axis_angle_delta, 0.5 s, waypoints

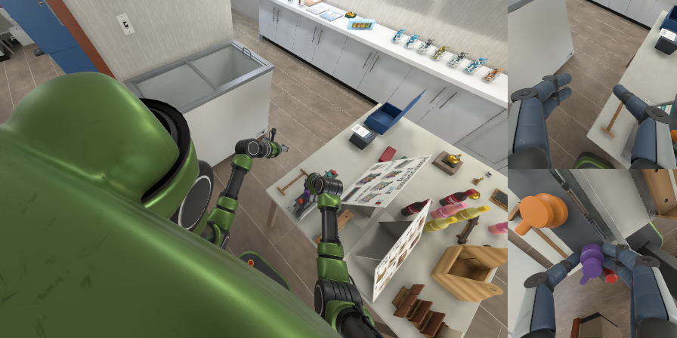R 528 79 170, 0 0 -100, -69 -73 0, 30, tips 0 -25 145, 12 22 147, -12 22 146. L 576 332 306, 72 27 -64, 35 -94 0, 61, tips 0 39 145, 12 -38 147, -12 -38 146. Base. Camera 85 45 1008, 39 33 -86, 65 -76 0

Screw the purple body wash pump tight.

right position: 0.0 0.0 0.0; rotation: 0.00 0.01 1.00 57.3; gripper: 4.3; thumb: 0.0 -0.6 0.0; index: 0.0 0.8 0.0; middle: 0.0 0.8 0.0
left position: 0.0 0.0 0.0; gripper: 6.1; thumb: 0.0 0.0 0.0; index: 0.0 0.0 0.0; middle: 0.0 0.0 0.0
base: 0.0 0.0 0.0
